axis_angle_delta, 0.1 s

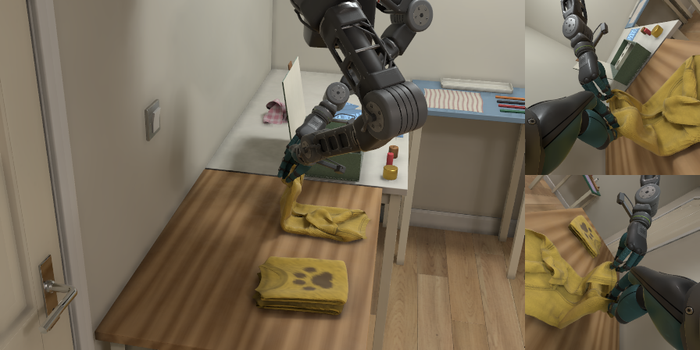R 100 -64 162, 47 5 -88, 19 97 16, 0, tips 15 50 120, 23 58 126, 3 56 125, -13 51 122. L 102 72 165, 46 -11 -88, -7 98 -16, 0, tips 14 -47 121, 23 -57 126, 3 -56 125, -12 -50 122. Base. Camera -72 1683 965, 14 -89 -44, -99 -16 2

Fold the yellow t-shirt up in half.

right position: -3.3 0.2 -0.2; rotation: -0.01 -1.00 -0.01 3.2; gripper: 0.0; thumb: 0.4 2.4 -1.5; index: -0.3 -2.3 -1.1; middle: 0.2 -1.2 -0.6; ring: 0.0 0.0 0.0
left position: -3.1 0.2 -0.2; rotation: -0.01 -1.00 -0.01 3.2; thumb: 0.6 -2.8 -1.6; index: -0.4 2.3 -1.1; middle: 0.1 1.1 -0.6; ring: 0.0 0.0 0.0
